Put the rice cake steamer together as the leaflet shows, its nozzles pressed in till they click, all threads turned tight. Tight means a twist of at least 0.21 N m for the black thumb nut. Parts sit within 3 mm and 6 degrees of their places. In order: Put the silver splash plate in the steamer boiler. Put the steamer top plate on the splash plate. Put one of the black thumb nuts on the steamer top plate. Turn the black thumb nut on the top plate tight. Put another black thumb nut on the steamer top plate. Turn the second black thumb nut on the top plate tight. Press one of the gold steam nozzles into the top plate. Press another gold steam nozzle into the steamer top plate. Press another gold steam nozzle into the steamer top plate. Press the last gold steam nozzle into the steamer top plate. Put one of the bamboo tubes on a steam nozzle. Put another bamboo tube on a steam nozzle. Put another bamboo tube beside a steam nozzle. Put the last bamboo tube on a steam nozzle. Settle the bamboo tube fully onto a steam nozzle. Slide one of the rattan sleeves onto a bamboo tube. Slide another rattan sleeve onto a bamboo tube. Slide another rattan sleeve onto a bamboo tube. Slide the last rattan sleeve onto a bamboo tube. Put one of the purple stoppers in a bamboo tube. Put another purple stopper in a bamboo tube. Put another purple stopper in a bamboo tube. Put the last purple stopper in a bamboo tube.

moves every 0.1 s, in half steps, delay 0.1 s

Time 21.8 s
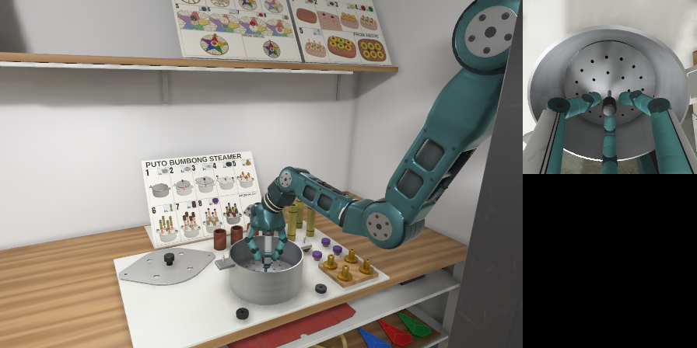C517 R503621461500600500589500454033t500475653i522512652m478513652e560566401

R496468502
R481450504502498502500
R465438508504498504500t500499500i501501500m499501500
R444438514505498507500
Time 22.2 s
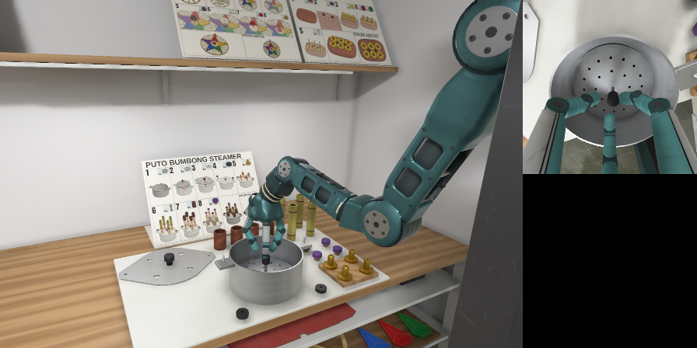C517 R500613462499600501589502454034t500474652i522513653m478513652e559566402

R425442520505496507500t500499500
R419446521505496509500
R417446521507496509500t500499500i501501500m499501500
R417446521509496509500
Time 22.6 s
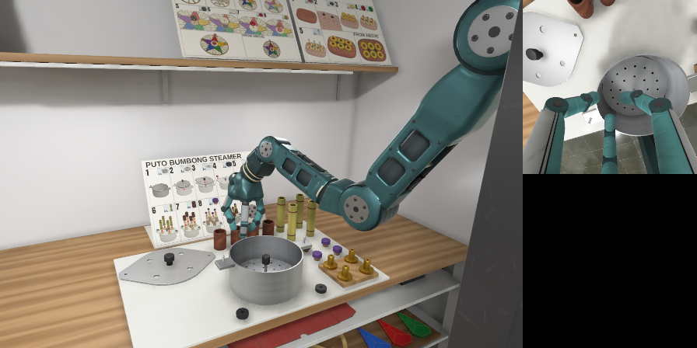C517 R484601466493600505590509457036t500473652i523513653m477513652e550561408

R419444521509496511500t500499500
R419444521507494511500t500499500
R417446521507494511500t500499500i501501500m499501500
R417446521507496511500t500499500
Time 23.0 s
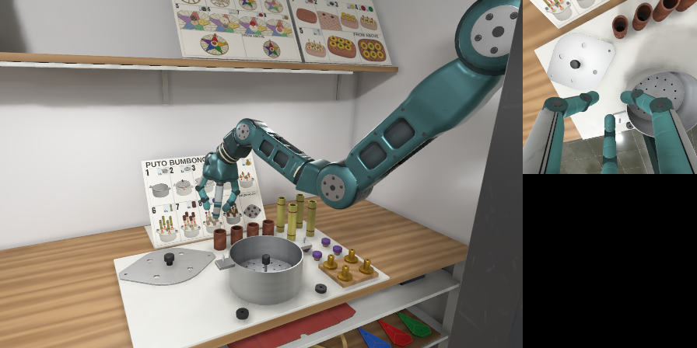C517 R466588471486598511590517461038t500472653i524514653m476514652e539552414

R417446521509496511500t500499500i502501500
R417444521509496511500t500499500m499501500
R419446521507496509500t500499500
R421448520507496509500t500499500
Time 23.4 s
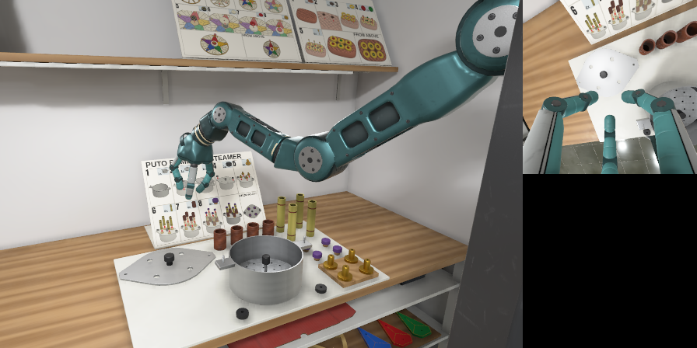C517 R447577476478596515590526465041t500471653i525515653m475514652e528540420

R430452518507496509500
R446464514507496509500
R465476510
R485488504
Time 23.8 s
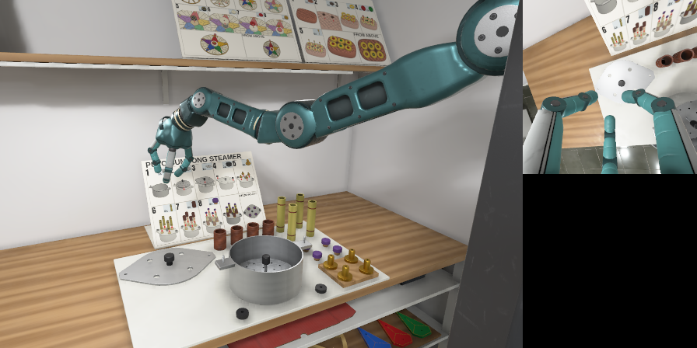C517 R433568480473594519589532469042t500470653i526515653m475515652e518524423

R496494502
hold
hold
hold
R502506500
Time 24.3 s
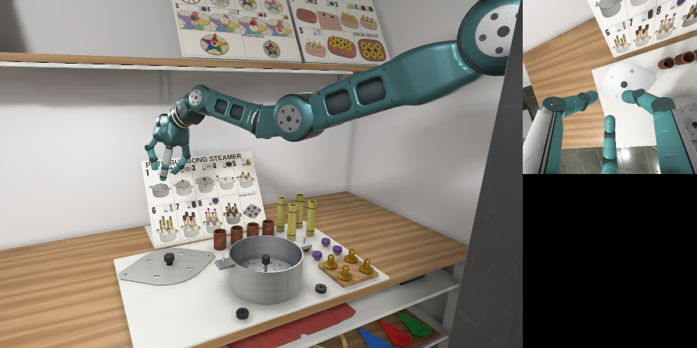C517 R432567480472594519589533469042t500470653i526515653m475515652e517521424

R502514500e502518500
R502524500e502530500
R500534500e500538500
R498542502e500542500
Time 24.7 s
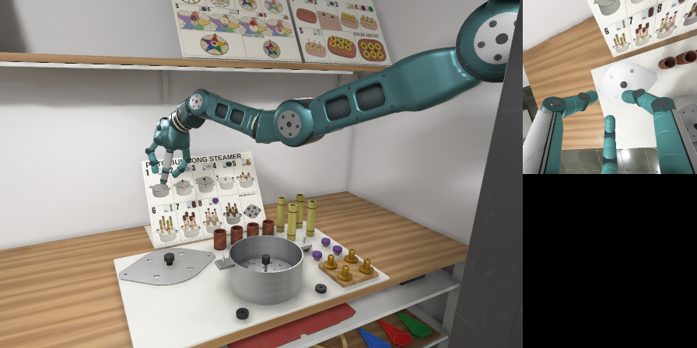C517 R432570480472594519589533469042t500470653i526515653m475515652e517525424

R500550500e500546500
R500556500e502546498
R500554500e502546500
R500546500e500546500
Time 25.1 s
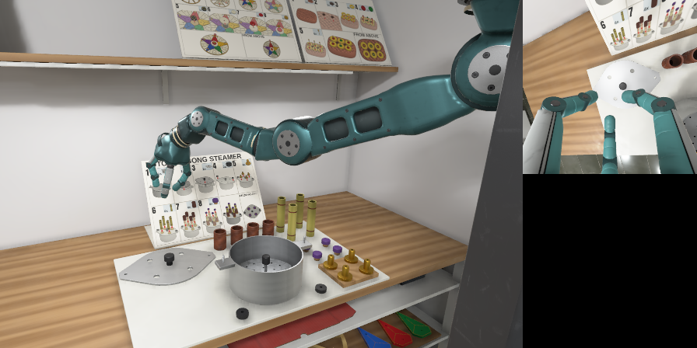C517 R432581480472594519589533469042t500470653i526515653m475515652e517534424

R500544500e502546500
R500544500e502546500
R500544500e502546500
R500542500e502546500
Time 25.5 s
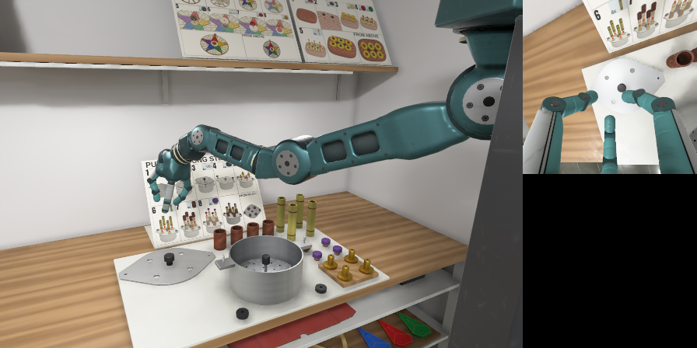C517 R432591480472594519589533469042t500470653i526515653m475515652e517544424

R500542500e502546500
R500546500e502546500
R500546500e502546500
R500546500e502546500
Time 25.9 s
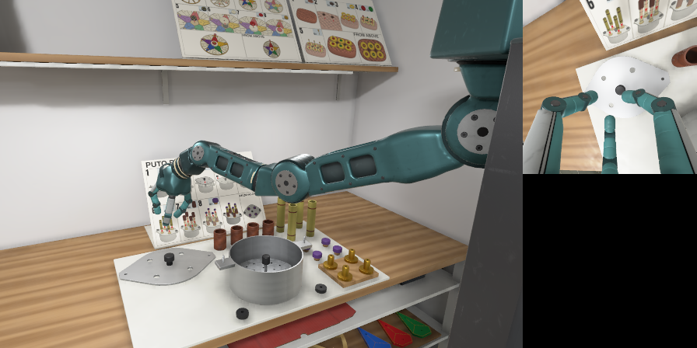C517 R432601480472594520589533469042t500470653i526515653m475515652e517554424

R500542500e502546500
R500544500e502546500
R502544500e502546500
R500542500e502544500
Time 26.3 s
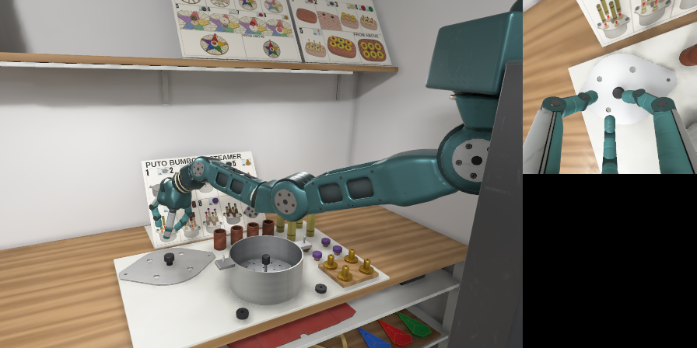C517 R432611480472594520589533469042t500470653i526515653m475515652e517564424

R500544500e500544500
R500540500e500544500
R500534500e500544500
R500524500e500534500
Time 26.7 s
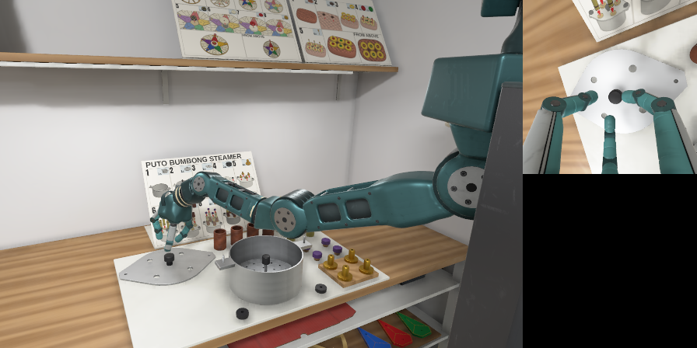C517 R432620480472594519589533469042t500470653i526515653m475515652e517574424

R500514500
hold
hold
hold
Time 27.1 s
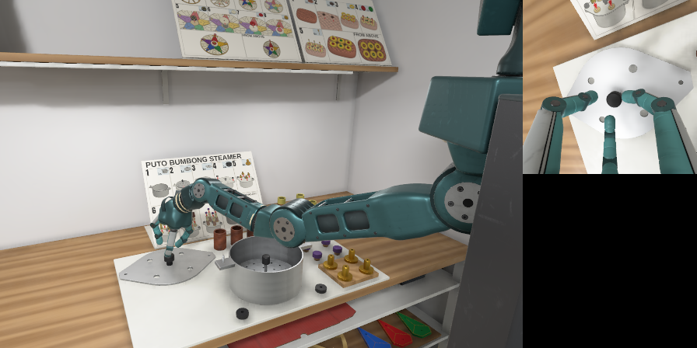C517 R432624480472594520589533469042t500470653i526515653m475515652e517578424

hold
hold
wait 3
R500508500
R500518500
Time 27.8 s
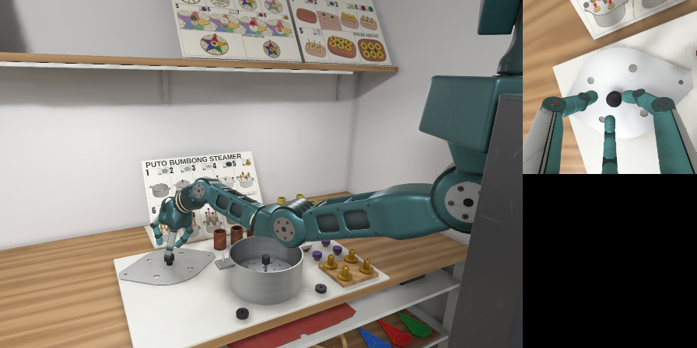C517 R432624480472594519589533469042t500470653i526515653m475515652e517578424

R500530500
R500540500500500502500
R500534500
R502524502
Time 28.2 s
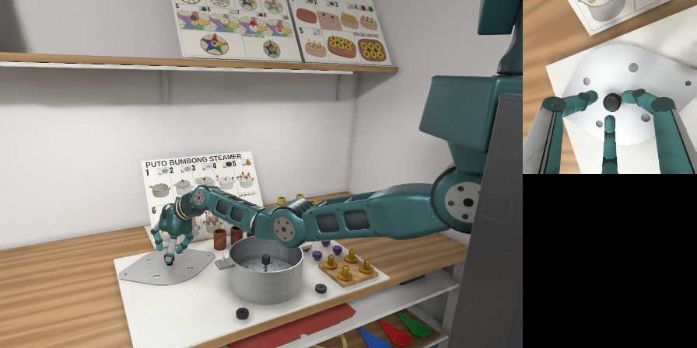C517 R432630480472594519589533469042t500470653i526515653m475515652e517578424

R502512502
hold
hold
Rt500503500i497498500m502499500
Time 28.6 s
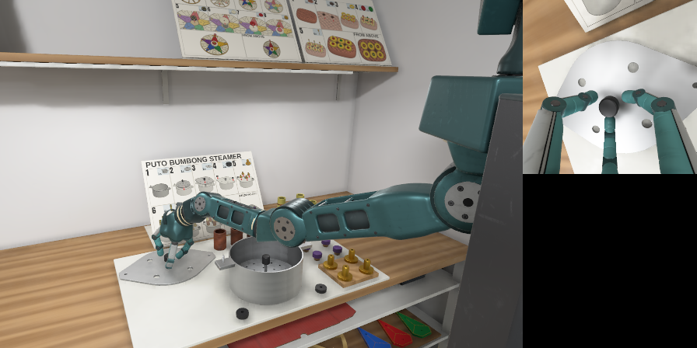C517 R432633480472594519589533469042t500470653i526515653m475515652e517578424

Rt500505500i495497500m507496500
Rt500505500m504498500
Rt500505500i495497500m504498500
Rt500505500i495497500m504498500
Rt500503499i496498499m503498499
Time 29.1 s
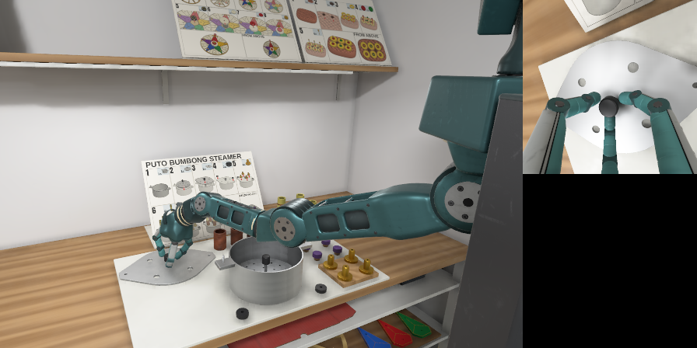C517 R432633480472594519589533469032t500476653i521512653m479512652e517578424

Rt500511495i486492493m515491493
R500500500t500516492i480488488m521488488
Rt500514493i483490490m518489490
Rt500513494i484491491m517490491
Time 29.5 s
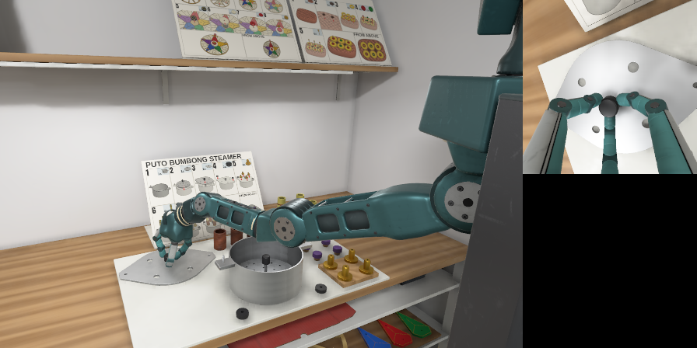C517 R432633480472594519589533469025t500479652i517510652m481511652e517578424

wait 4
R500496500
hold
R498496500502500500500
hold
hold
R504482498
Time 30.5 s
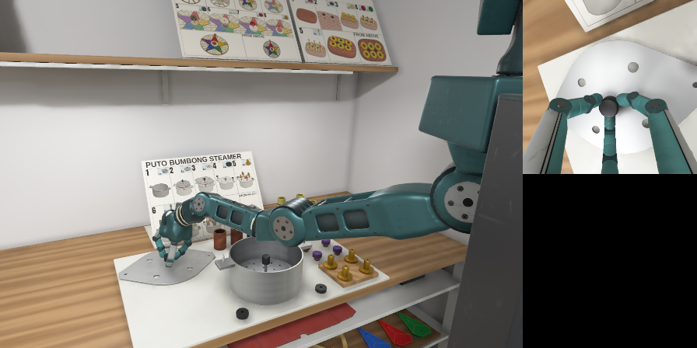C517 R432633480472594520589533469025t500479652i517510652m481511652e517578424

R510464497
R525442495t500514493i482489489m519489489
R542422488t500516492i480488488m521487487
R558414484t500518491i477487486m524486485
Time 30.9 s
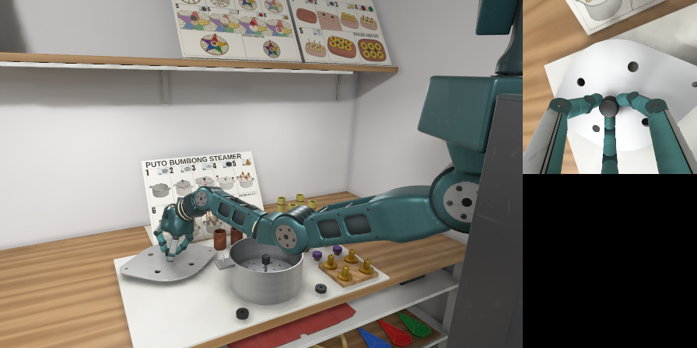C517 R434627480472594520589533469025t500479651i517510652m481511652e519583423

R566414481t500518491i477486485
R569418479m525485484
R571418480
R577428478
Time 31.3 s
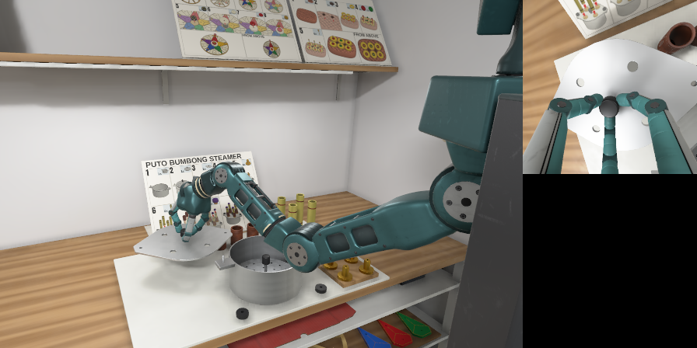C517 R448609476471594520589534469024t500480651i517510652m482511652e525592422

R583436477m524486485
R589444476
R593452474
R595464474
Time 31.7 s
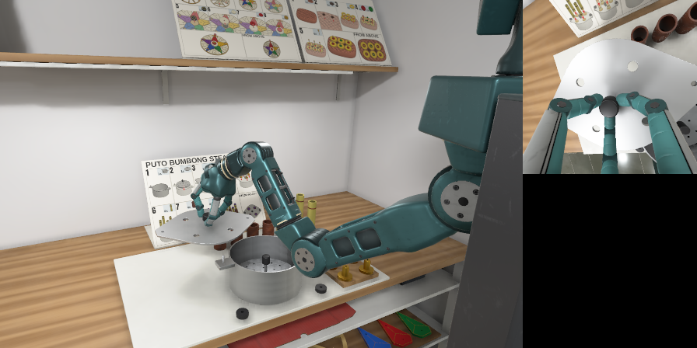C517 R465595471471594521589534469024t500480651i517510652m482511652e530596423

R597476474
R598496472
R598512472
R589524476
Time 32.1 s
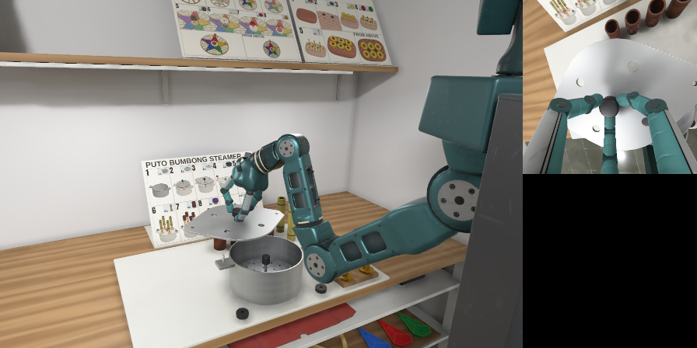C517 R486591465471594521589534469024t500480651i517510652m482510652e538601425

R573528480
R548524487
R525518493
R508508497
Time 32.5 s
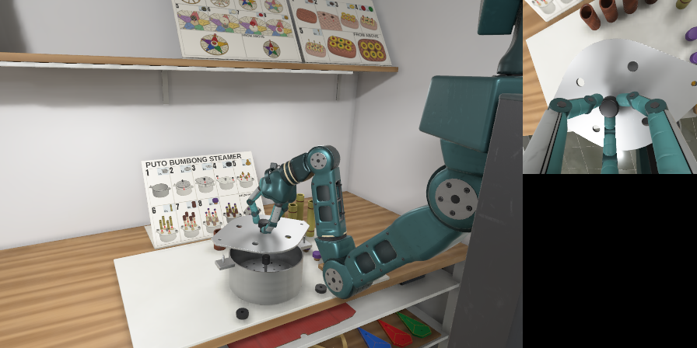C517 R502596461471594520589534469024t500480651i517510652m482511652e548609422

hold
hold
hold
hold
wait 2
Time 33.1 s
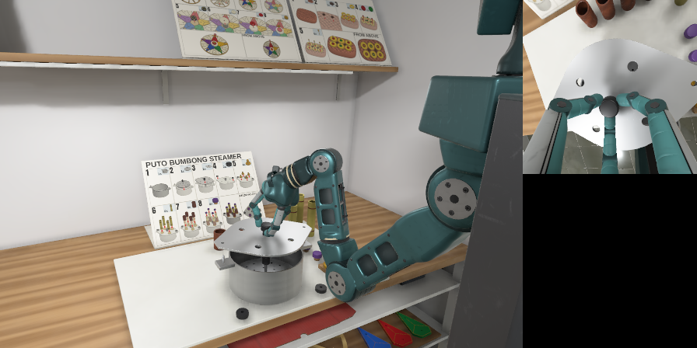C517 R502598461472594520589533469024t500480651i517510652m482511652e549610422

hold
R502498498
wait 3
R502502500498500500500
R502508500496500498500
